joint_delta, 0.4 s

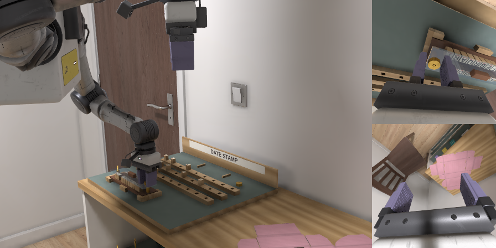R joints 139 75 -120 126 -70 98 -131, 365 -367 1400, 0 0 -100, 0 100 0, 94. L joints -4 47 -44 119 29 -81 93, 256 256 917, 0 -1 -100, -67 74 0, 29. Torso joints 661. Base. Camera 332 -1241 1513, 4 96 -26, 100 -5 -4

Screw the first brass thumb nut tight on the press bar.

L500500500500500500501471 B500500500
